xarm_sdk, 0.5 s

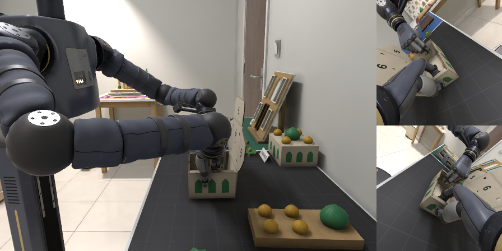R 491 -119 53, -1 14 -99, -10 99 14, 3, tips 15 40 121, 22 58 124, 6 58 123, -10 43 56, -22 42 51. L 480 42 42, 3 -3 -100, -5 100 -3, 3, tips 16 -38 123, 23 -57 123, 7 -56 122, -10 -43 54, -22 -41 51. Base. Camera 532 -797 378, -12 96 -24, 99 11 -2
right.set_servo_cartesian([491.4, -119.3, 53.1, 172.0, 0.1, -174.2])
right.set_gripper_position(29)
right.move_thumb(14.8, 39.9, 121.0)
right.move_index(22.4, 58.2, 123.5)
right.move_middle(6.3, 58.2, 122.9)
right.move_ring(-10.2, 42.8, 56.0)
right.move_little(-21.6, 41.7, 50.7)
left.set_servo_cartesian([479.5, 42.4, 42.4, -178.3, 1.7, -177.3])
left.set_gripper_position(29)
left.move_thumb(15.6, -38.1, 123.2)
left.move_index(22.5, -56.8, 123.2)
left.move_middle(7.3, -56.0, 122.4)
left.move_ring(-10.0, -43.5, 54.3)
left.move_little(-22.2, -41.5, 51.3)
base.move(0.0, 0.0, 0.0)

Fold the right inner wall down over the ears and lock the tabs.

right.set_servo_cartesian([493.1, -114.8, 50.9, 178.5, -0.2, -174.2])
right.set_gripper_position(0)
right.move_thumb(16.8, 67.0, 107.0)
right.move_index(21.2, 48.5, 119.5)
right.move_middle(5.3, 44.3, 114.8)
right.move_ring(-10.6, 42.4, 55.8)
right.move_little(-21.1, 41.8, 50.6)
left.set_servo_cartesian([477.6, 44.2, 27.4, -178.5, 0.0, -177.2])
left.set_gripper_position(0)
left.move_thumb(20.2, -72.7, 104.2)
left.move_index(20.8, -44.7, 117.9)
left.move_middle(5.5, -44.2, 116.3)
left.move_ring(-10.1, -43.3, 55.6)
left.move_little(-21.2, -41.4, 50.7)
